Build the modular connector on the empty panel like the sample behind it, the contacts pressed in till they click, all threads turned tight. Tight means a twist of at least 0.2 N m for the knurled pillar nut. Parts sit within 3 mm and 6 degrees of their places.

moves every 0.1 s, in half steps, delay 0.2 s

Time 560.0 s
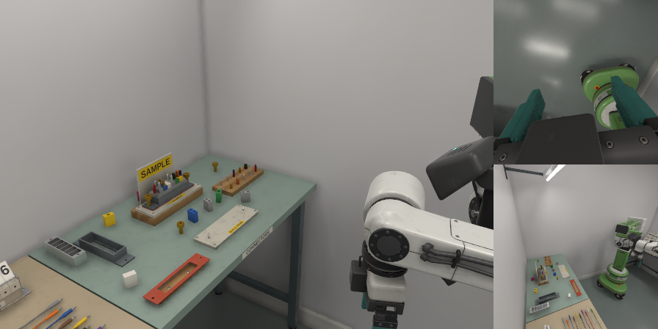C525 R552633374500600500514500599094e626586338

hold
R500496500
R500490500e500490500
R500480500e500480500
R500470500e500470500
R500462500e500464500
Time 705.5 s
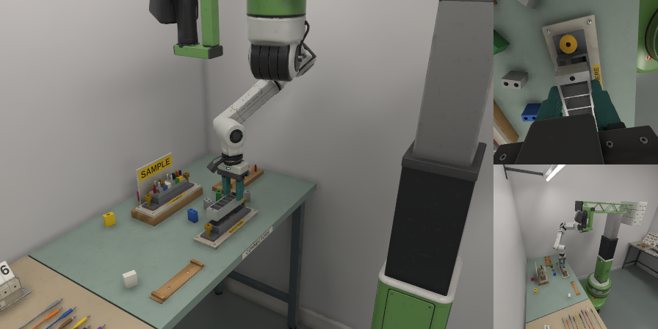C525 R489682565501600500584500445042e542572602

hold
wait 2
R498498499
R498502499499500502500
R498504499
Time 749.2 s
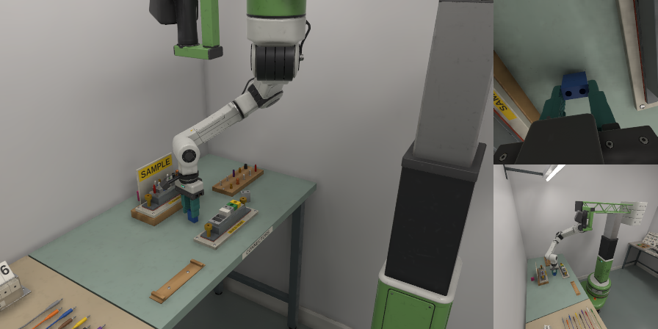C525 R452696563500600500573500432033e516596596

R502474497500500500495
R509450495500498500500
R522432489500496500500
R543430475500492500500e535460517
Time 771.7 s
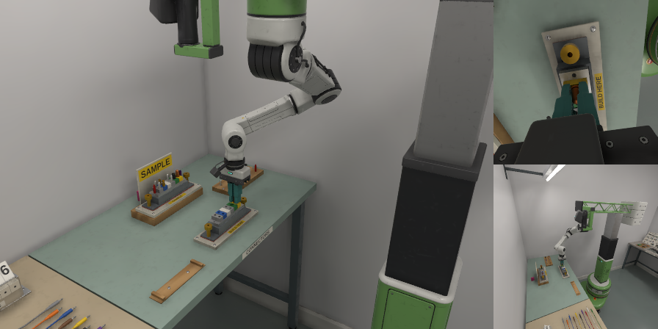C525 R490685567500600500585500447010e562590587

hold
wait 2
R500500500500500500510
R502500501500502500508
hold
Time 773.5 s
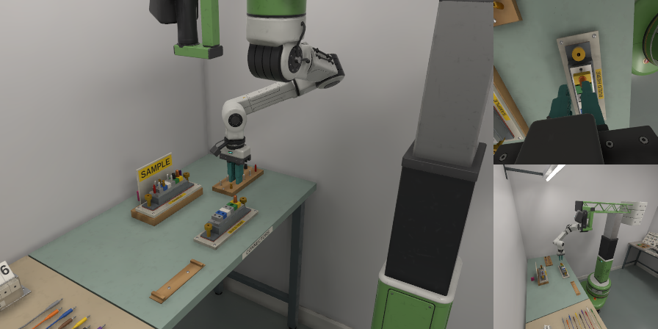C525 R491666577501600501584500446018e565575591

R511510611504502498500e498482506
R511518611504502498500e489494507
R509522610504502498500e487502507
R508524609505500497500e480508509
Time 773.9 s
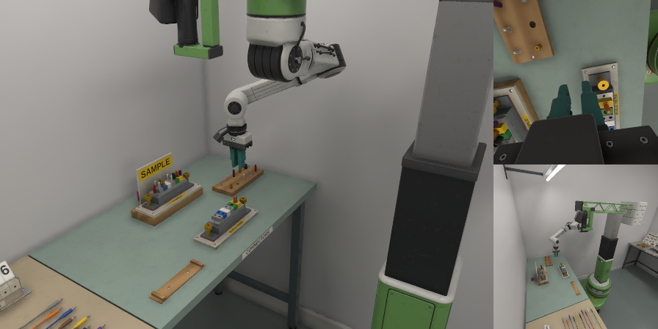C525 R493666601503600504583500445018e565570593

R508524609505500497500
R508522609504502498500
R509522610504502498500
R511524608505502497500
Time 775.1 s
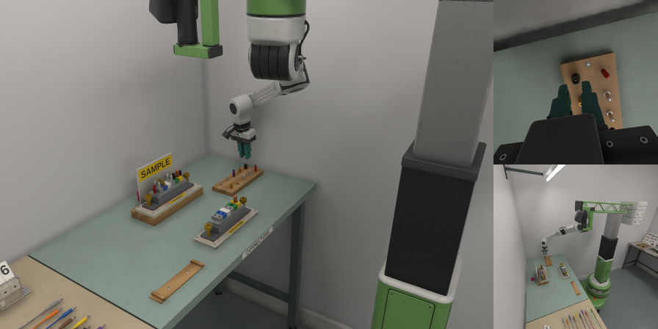C525 R498687660508599510582500443018e537586599

hold
hold
R500506500
R500514500
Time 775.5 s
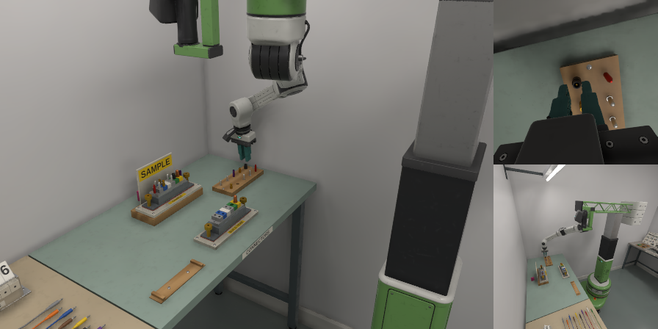C525 R498688660508599512582500443018e537587598

R498522499
R500528500
R501526498
R501518498
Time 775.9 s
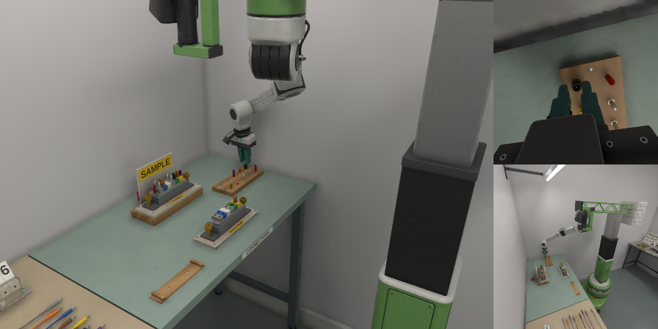C525 R498693660508599511582500443018e534590598

hold
R498502499
hold
hold
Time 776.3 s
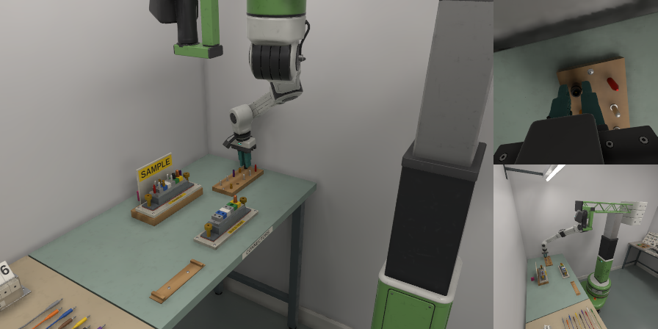C525 R498695660508599512582500443018e533591597

R500500500500500500482
hold
hold
hold
hold
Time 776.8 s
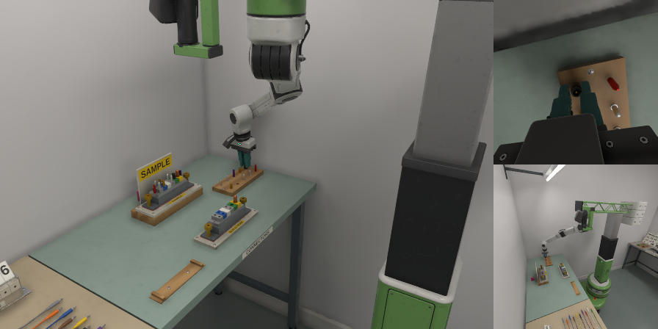C525 R498695660508599512582500443012e533592597

hold
R500496500
R500484500
R501466498
R497438490
R493416479
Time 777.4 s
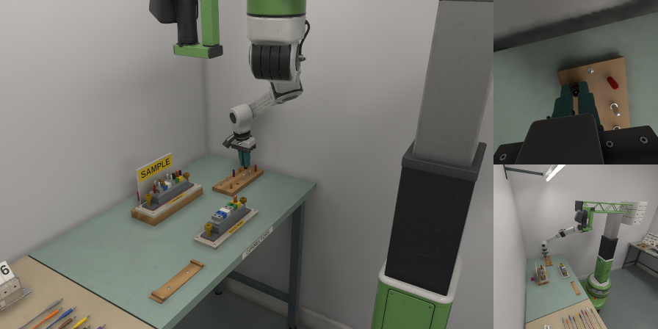C525 R497693660508599512582500443011e535589598

R487410459e558440508
R480418435
R474434418
R470448407
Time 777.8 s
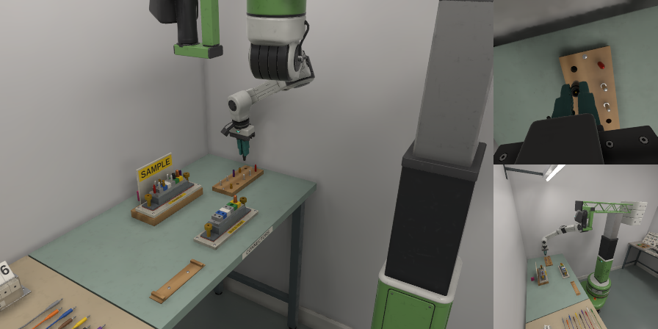C525 R495676654508599512582501443011e547576599

R466462401498498499500
R466470398
R466476396e504486501
R466478396
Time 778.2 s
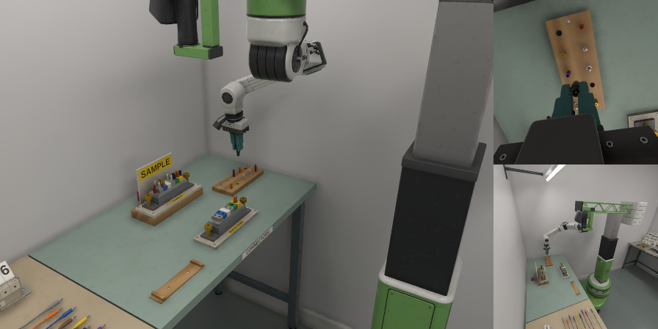C525 R489666634508599512583500444011e552567600

R464478397
R467478397500498500500
R474478395e485498506
R482478394497498500500e485506503
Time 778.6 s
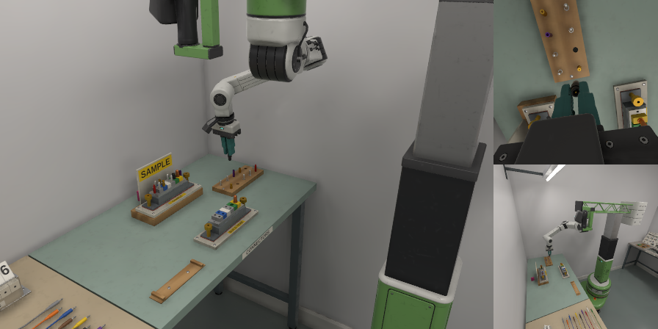C525 R481661611508599512583500444011e550565601

R495478394e490504503
R511478393e494504501
R525482395500498500500e504508498
R533490398e501516496
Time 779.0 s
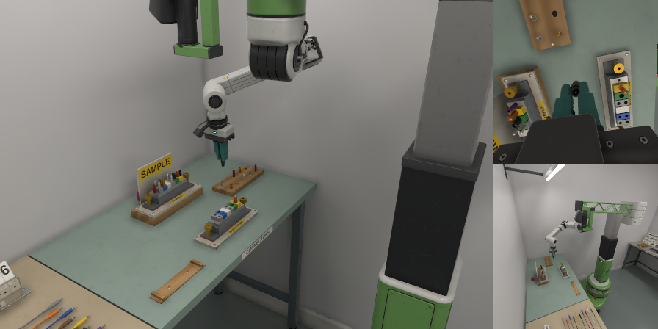C525 R479656588508599512583500445011e548566601

R531522410e498538493
R526558426e493560489
R517582453e491566485
R509588476e490560484
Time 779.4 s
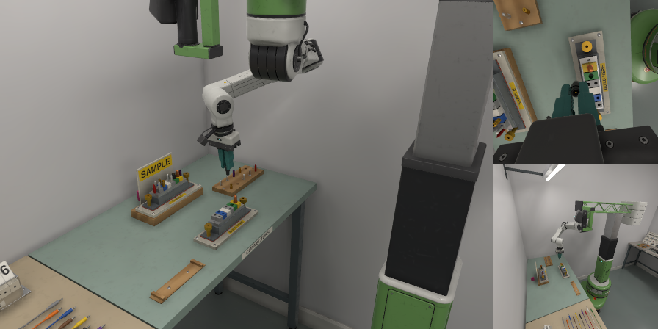C525 R485658567507599512584500446011e548574600

R505570491500498500500e494542488
R501544498e495526491
R500520500
hold
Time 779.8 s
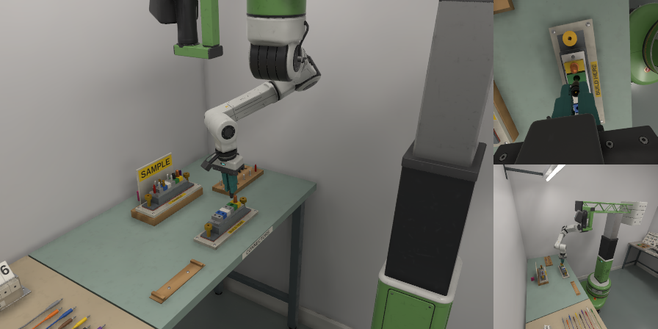C525 R487674562507599512584500446011e546584597

hold
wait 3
R500502500
R500508500500502500500
R500510500
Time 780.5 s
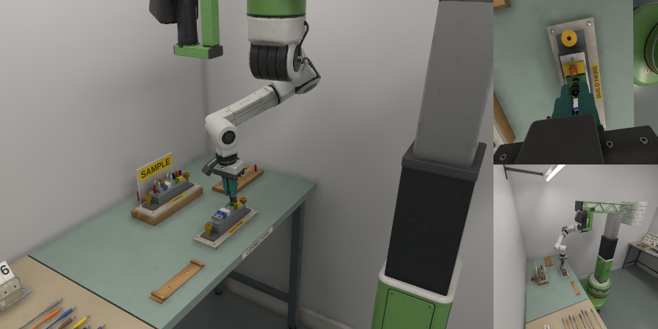C525 R487676562507599512584500446011e546584597

R500508500
R500508500
R500510500
R500510500
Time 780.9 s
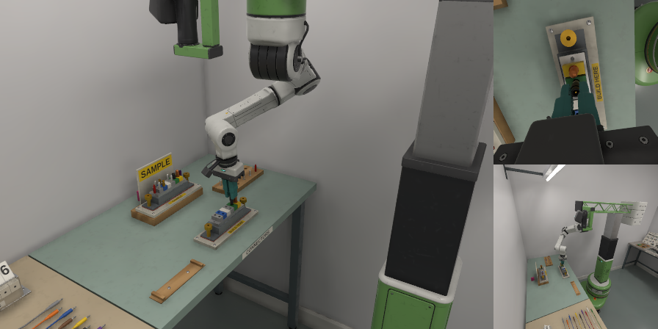C525 R487678562507599512584500446011e546585597

R500510500
R500510500
R500510500
R498508499
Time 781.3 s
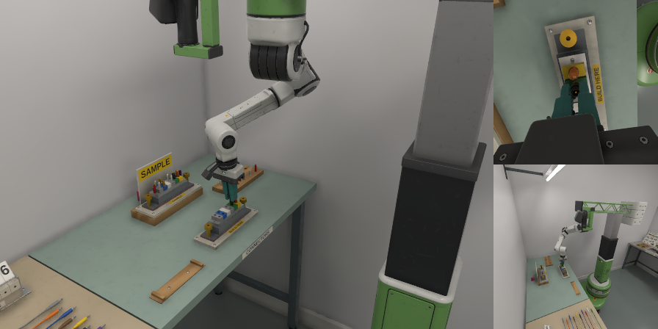C525 R487680563507599512584500446011e546587596

R498508499
R500510500
R500510500
R500514500
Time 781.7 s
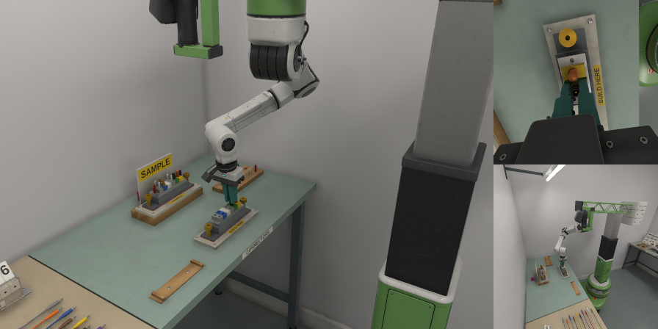C525 R487682562508599512584500446011e545587596

R500520500
R502524501
R500526500
R500530500e505518491
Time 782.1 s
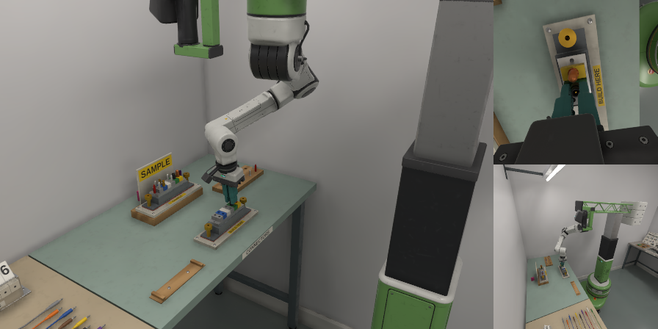C525 R487682562508599512584500446011e545588596

R500500500500500500500
hold
hold
hold
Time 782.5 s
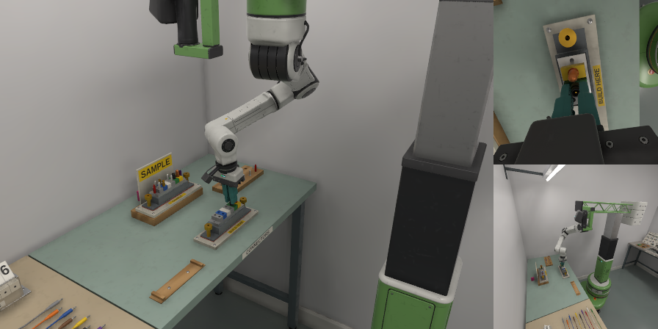C525 R487682562508599512584500446011e545588596

hold
hold
R500500500499500502510
R500500500499500502505
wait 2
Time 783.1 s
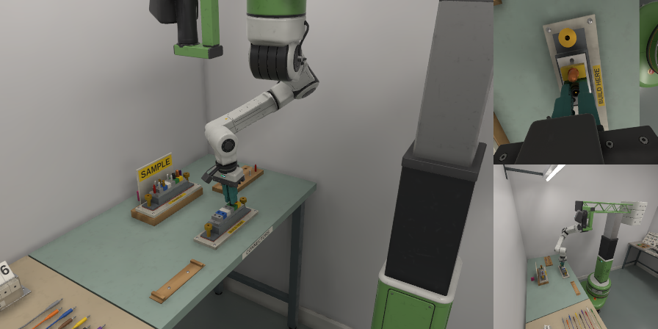C525 R487682562507599512584500446011e545588596

hold
hold
R500498500
R502488501
R501474506
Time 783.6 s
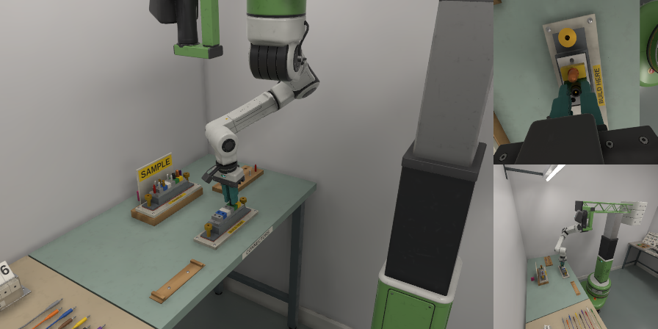C525 R487682562507599512584500446016e545588596

R494462526498498499500
R487462548497498500500
R483482573496498502500
R481506587495496503500
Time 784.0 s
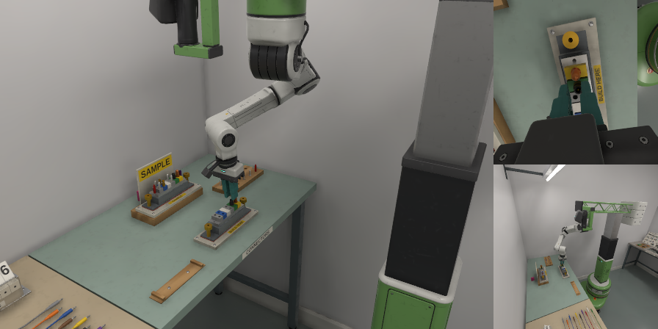C525 R486676566507599511584500446016e546581598

R479520593495496503500e505484504
R478524595495496503500e499496502
R478526595493496505500
R479526593493494505500
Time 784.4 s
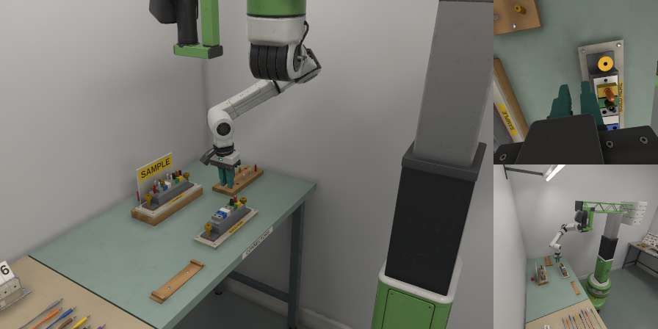C525 R482678585505600508586499448016e546576600

R478524592495494503500
R478524592495496503500
R480524586495496503500
R482520577496496505500
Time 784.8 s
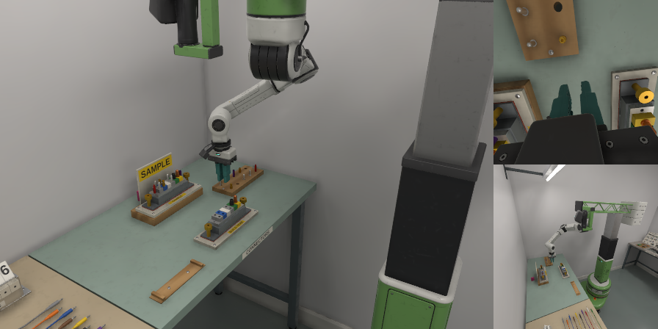C525 R477683606502600503588499452016e542578600

R488514557
R493510535
R496504517
R499500504500500500500
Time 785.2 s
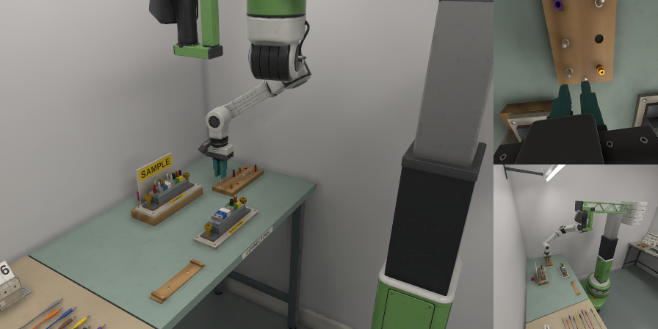C525 R473688620500600500589500453016e538582600

hold
hold
R500508500
R500520500
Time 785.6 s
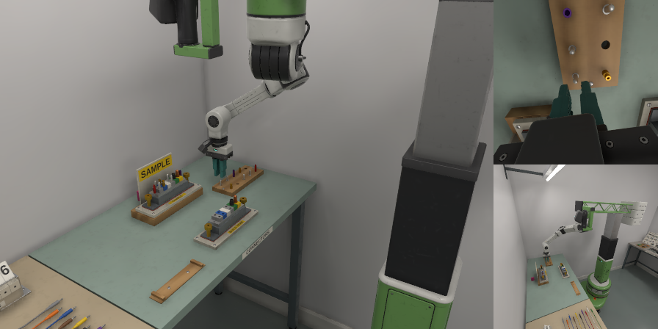C525 R473688621500600500588500453016e537582600

R500534500
R502542501
R501536498
R501524498
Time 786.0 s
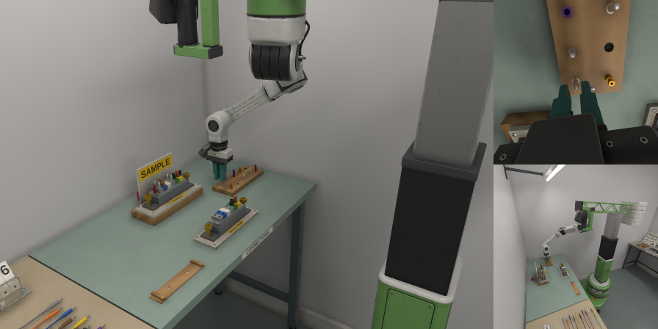C525 R473694622500600500589500453016e535586599

R500512500
R500504500
hold
hold
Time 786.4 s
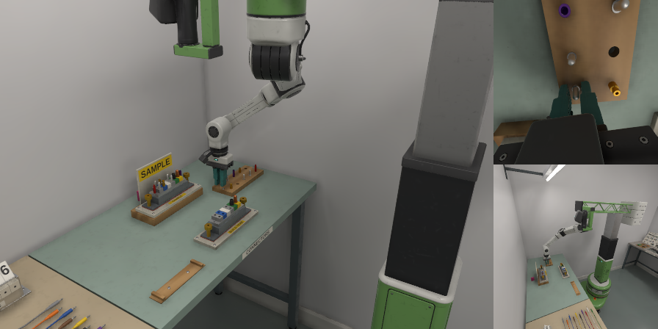C525 R473698622500600500589500453016e534589598

R500498500500500500483
hold
hold
hold
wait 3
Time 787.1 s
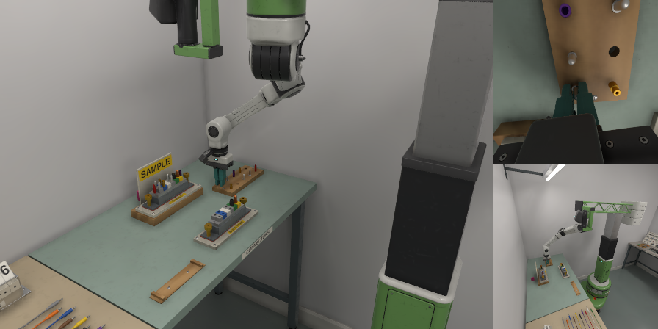C525 R473698622500600500589500453006e534589598

hold
R500494500e508502496
R500482500
R502458497
R502432491
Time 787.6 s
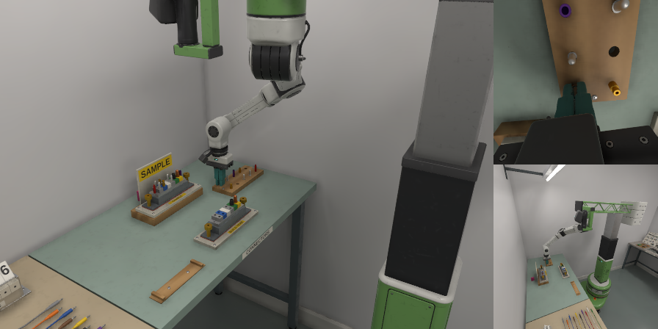C525 R473697621500600500589500453006e535588598

R506420474
R509420453500498500500
R514430434
R515444420
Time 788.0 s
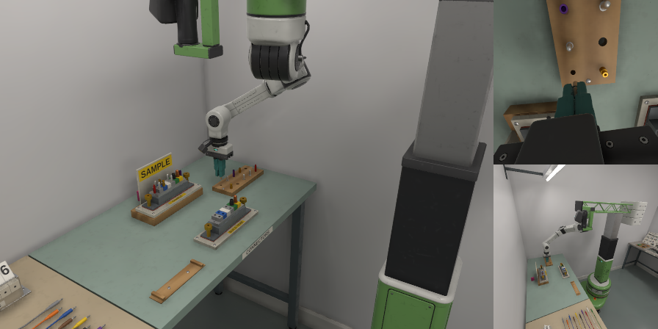C525 R474682618500600501589500454006e542577601

R517458411497498500500
R519468405e528484494
R519476403498498499500e521494493
R517482401
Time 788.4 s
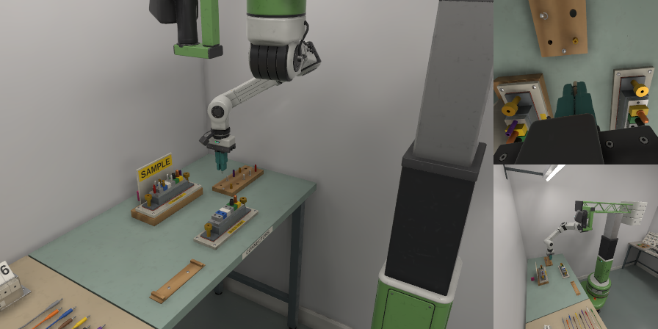C525 R477671600500600500589500455006e549569600

R519486403500498500500
R520486401
R520490401498498499500
R519502403498498499500e495534493
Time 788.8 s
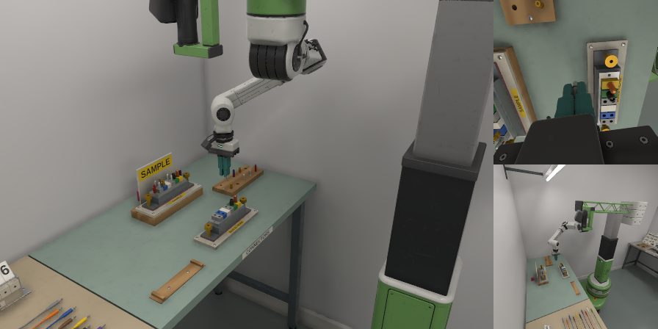C525 R482667579500600501590500456006e551569600

R516524416e493550489
R510550439500498500500e490560487
R506558464
R502546484
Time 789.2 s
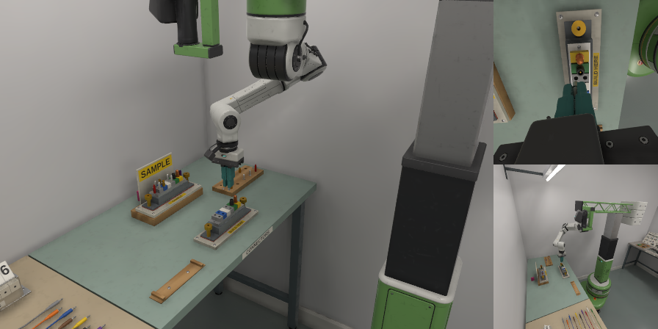C525 R485670559500600500590500457006e550579598

R501526496
R500510500
hold
hold
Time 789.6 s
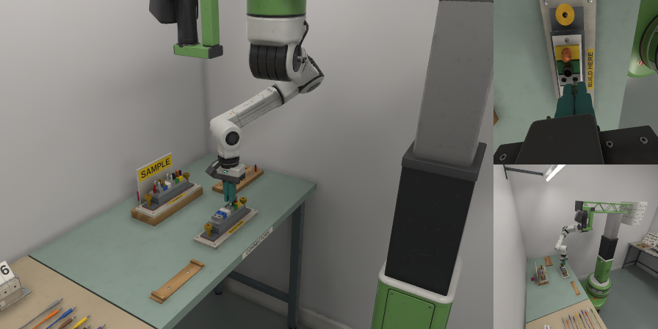C525 R486679556500600500591500458006e549584596

hold
R500502500
R500506500
R500510500
R500510500
R500508500
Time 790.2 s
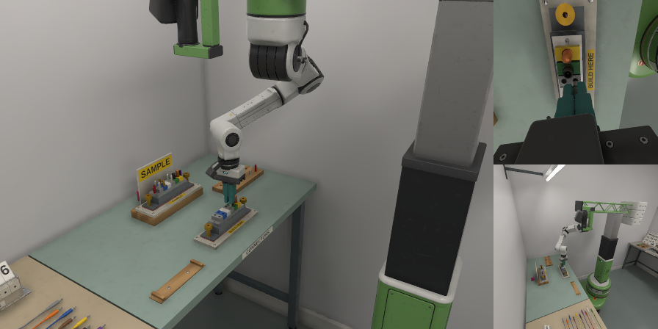C525 R486680556500600500591500458006e548584596

R500508500
R500510500
R500510500
R500508500
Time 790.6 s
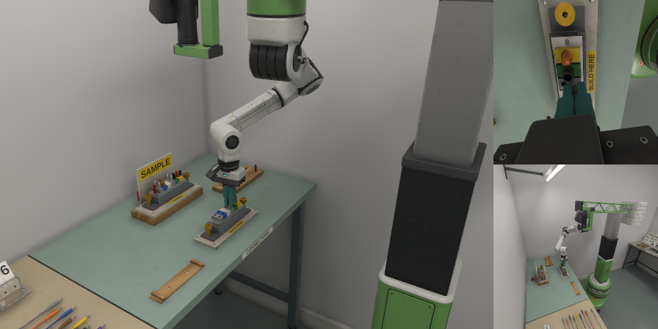C525 R486682556500600500591500458006e548585596

R500508500
R500510500
R500510500
R501510498
